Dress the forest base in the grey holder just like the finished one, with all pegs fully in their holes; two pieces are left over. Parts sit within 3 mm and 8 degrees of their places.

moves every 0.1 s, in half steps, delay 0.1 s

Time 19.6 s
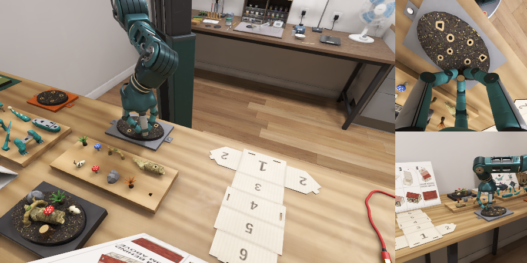C541 R464610375500600500599500483014t500484652i512507652m487507652e453540430

Rt500499500i501500500m499500500
Rt500499500m499501500
Rt500498500i502501500m498501500
hold
hold
Ri502501500m498501500
Ri502501500m498501500
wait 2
R500496500t500499500
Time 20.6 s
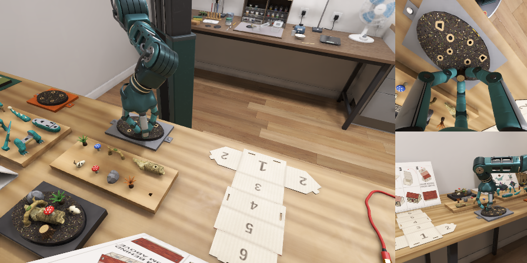C541 R464610375500600500599500483021t500481652i516509653m484509652e453540430

R500490500497498497500
R499474501489498492500
R499456504477500486500
R497440506469502481500
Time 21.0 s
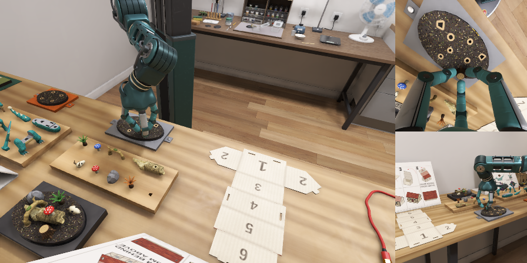C541 R465608375503600496599497484022t500480652i517510653m483510653e452542433

R497428506463502478500
R493420502460510472500
R490416496457522467500t500497500i503502500m497502500
R481414485457540458500
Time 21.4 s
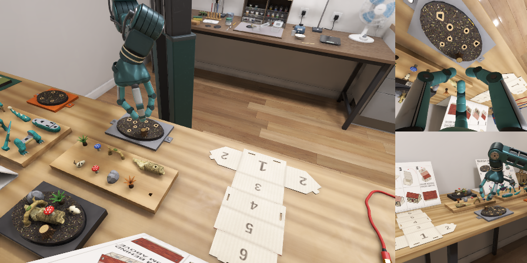C541 R464593375518594471596477484022t500480652i517510653m483510653e444549447

R476414473461554451500
R468424464468568447500
R464438457475576442500
R461458451486582439500
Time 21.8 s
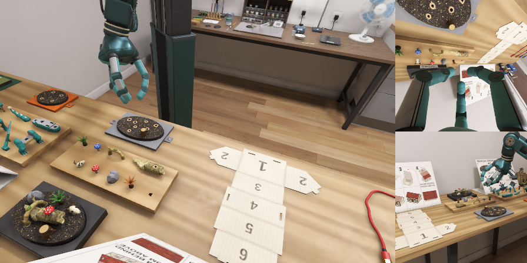C541 R460575369528573438572441463029t500477652i520511653m480511653e438551455

R458476445496584438500
R458490440506584439500
R458500437516584440500
R461506434525584443500
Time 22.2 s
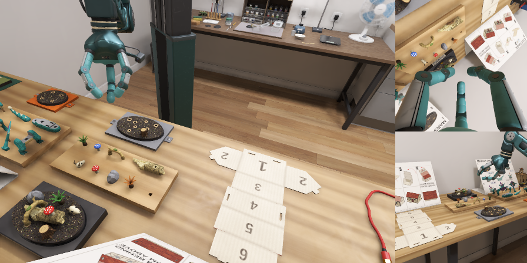C541 R451568357513560421509420441029t500477652i520511653m480511653e437550450

R460510433532582447500
R458512437539578451500
R457512447546574456500
R456512462552568461500
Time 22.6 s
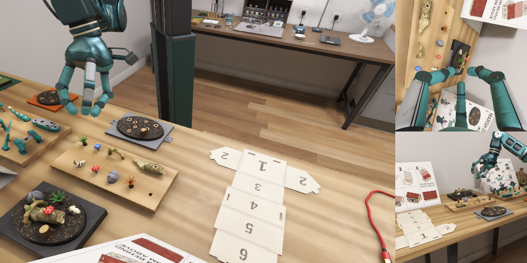C541 R442570344495575434444443440029t500477652i520511653m480511653e434544431

R456512477555564467500
R457512489555558472500
R462508499551552477500
R468504505545544482500
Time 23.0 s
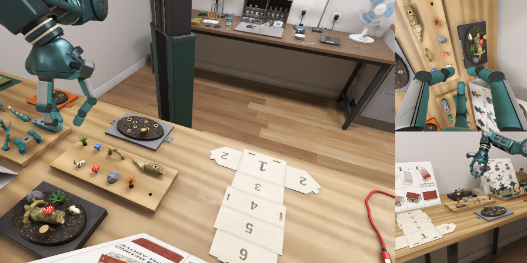C541 R433574339493596472410482461029t500477652i520511653m480511653e428530412

R476502505537536485500
R484502502523524491500
R493502499508514497500
hold
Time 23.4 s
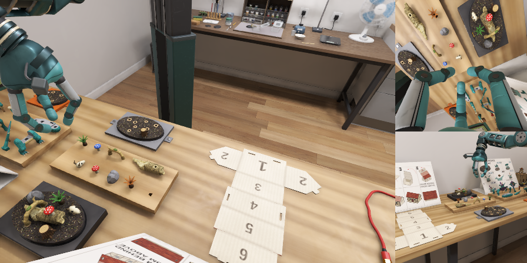C541 R428574340500600499401500484029t500477652i520511653m480511653e422519403

hold
R500500500
hold
hold
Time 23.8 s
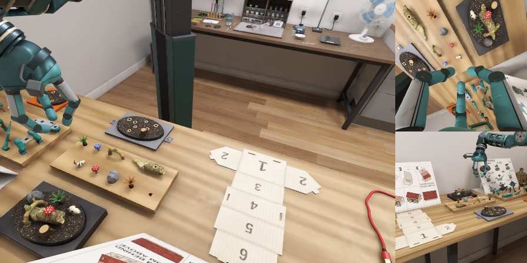C541 R427574340500600500401500486029t500477652i520511653m480511653e422519402

R500508500e500506500
R500522500e501520499
R500538500e500534500
R500550500e500540500
R500548500e500540500
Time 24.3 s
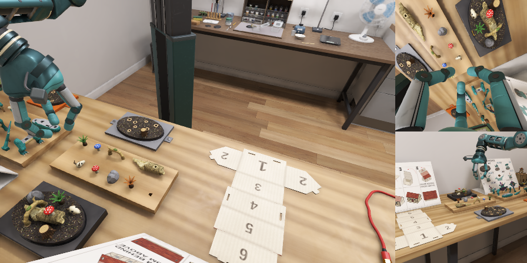C541 R427579340500600499401500486029t500477652i520511653m480511653e422522402

R500542500e500540500
R500540500e500540500
R500538500e500540500
R500536500e500540500
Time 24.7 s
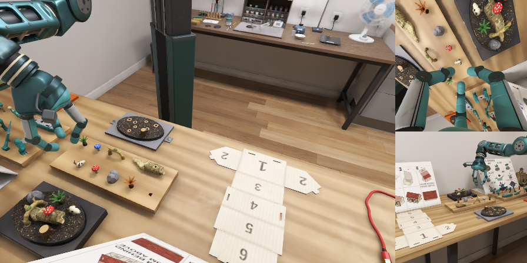C541 R427589339500600499401500486029t500477652i520511653m480511653e422531402

R500538500e500540500
R500538500e500540500
R500536500e500540500
R500526500e500538500
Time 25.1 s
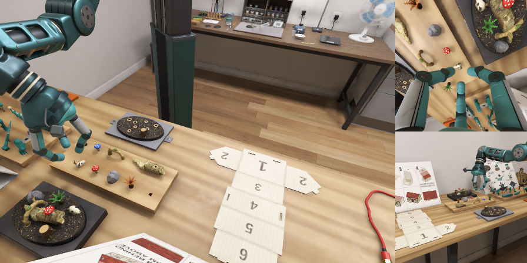C541 R427597339500600499401500486029t500477652i520511653m480511653e422539402

Re500522500
hold
hold
hold
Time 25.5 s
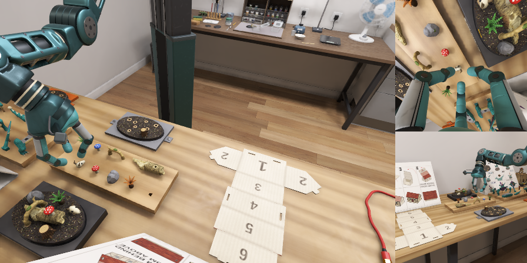C541 R427600339500600499401500486029t500477652i520511653m480511653e422544402

hold
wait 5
R501510501
R501522501
R501536501
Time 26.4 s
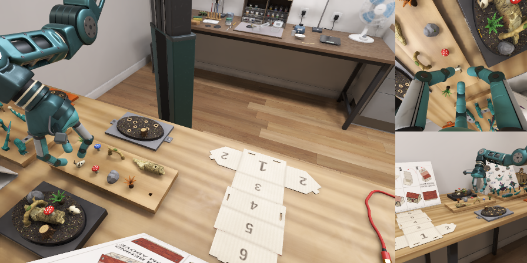C541 R427601339500600499401500486029t500477652i520511653m480511653e422544402

R500542500501500499500
R499538501
R499526501
R500514500
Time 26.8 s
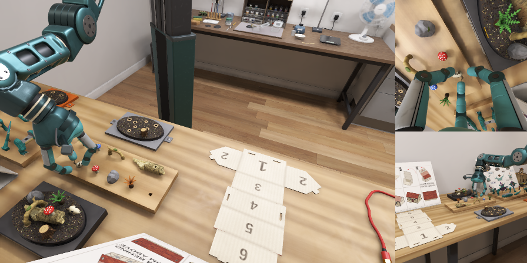C541 R428609340501600500401501486029t500477652i520511653m480511653e421543402

hold
hold
Rt500502500i497498500m503498500
Rt500504500i495497500m505497500
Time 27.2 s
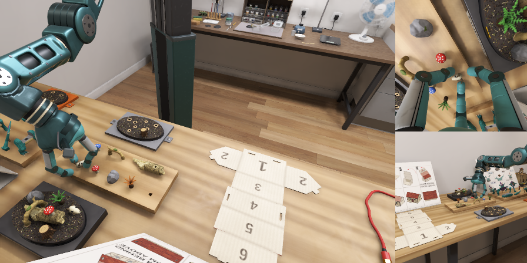C541 R428611340501600500401501486029t500477652i520511653m480511653e421543401

Rt500504500
Rt500504501i495497500m505497500
Rt500504501i495497500m505497500
Rt500505500i495497500m505497500
